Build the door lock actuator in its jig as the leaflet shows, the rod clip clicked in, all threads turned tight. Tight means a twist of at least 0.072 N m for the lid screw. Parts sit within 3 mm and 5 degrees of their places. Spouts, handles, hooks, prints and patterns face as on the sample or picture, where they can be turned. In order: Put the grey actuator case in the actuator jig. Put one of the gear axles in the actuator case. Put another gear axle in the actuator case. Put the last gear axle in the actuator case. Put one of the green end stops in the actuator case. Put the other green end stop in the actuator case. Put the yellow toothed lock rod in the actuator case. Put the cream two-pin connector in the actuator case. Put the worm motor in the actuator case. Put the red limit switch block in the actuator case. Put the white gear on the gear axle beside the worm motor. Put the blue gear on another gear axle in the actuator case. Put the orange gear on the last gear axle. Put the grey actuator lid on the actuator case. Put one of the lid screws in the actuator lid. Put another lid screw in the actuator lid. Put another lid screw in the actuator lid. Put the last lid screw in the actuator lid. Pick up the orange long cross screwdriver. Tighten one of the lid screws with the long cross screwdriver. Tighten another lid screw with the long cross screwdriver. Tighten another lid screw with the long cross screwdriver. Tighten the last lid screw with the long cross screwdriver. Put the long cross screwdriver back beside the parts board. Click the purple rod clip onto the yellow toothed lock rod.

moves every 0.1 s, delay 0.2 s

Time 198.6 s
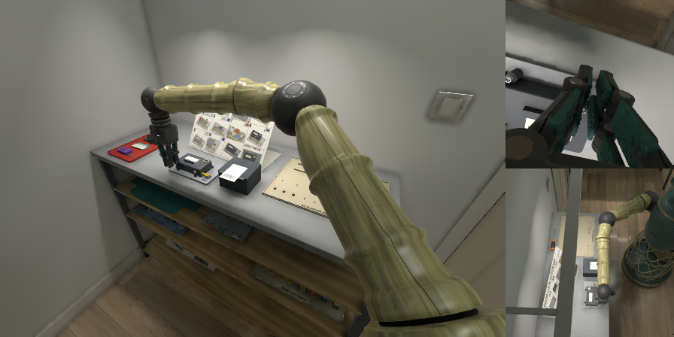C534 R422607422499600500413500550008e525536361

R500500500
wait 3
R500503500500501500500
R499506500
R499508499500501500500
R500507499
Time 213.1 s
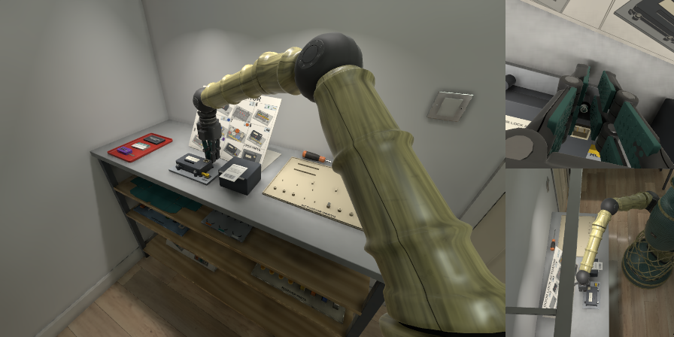C534 R458612440500600501586501449014e534516353

R500490500
R500482499
R501474498e504491496
R508464495e511483492
R519458490e520474487
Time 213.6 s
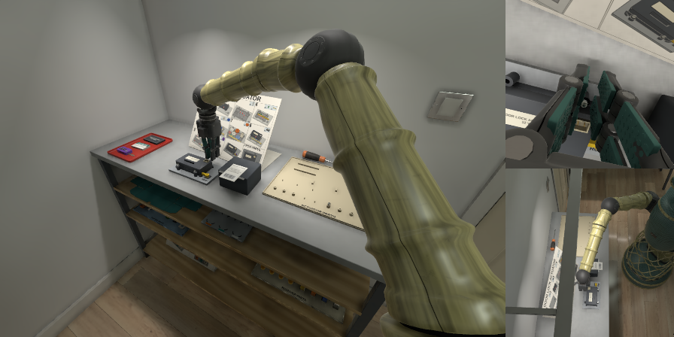C534 R458608439500600501586501449014e534514352

R536468479e536467482
R551485470e550466479
R559496467e556470478
R559499467499500500507e554475477
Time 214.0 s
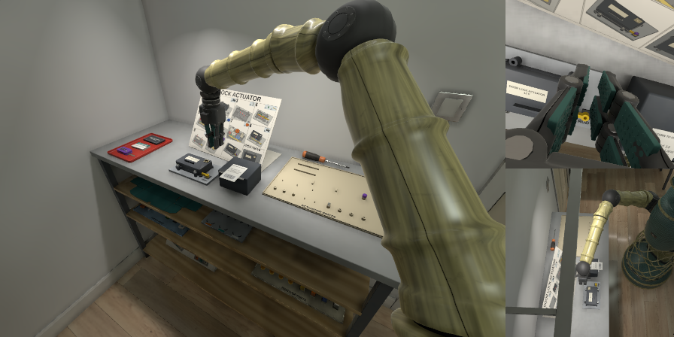C534 R466593435500600501586501449014e543504346

R558501467e553478476
R559500466e553481475
R560500466e553484473
R559500466e552487471
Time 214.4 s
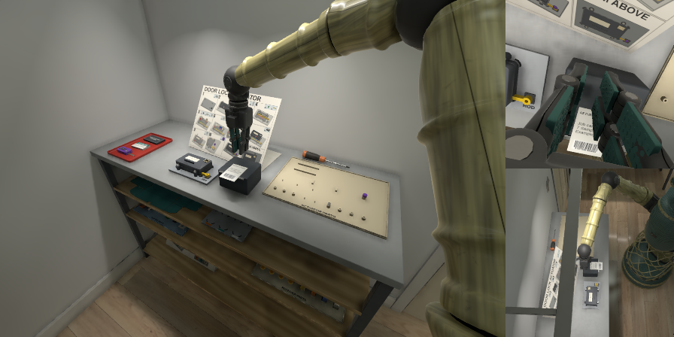C534 R491592421499600501586501449021e567491336

R559501466e551490469
R558500467e550493468
R558500467e550496467
R559500466e550498464
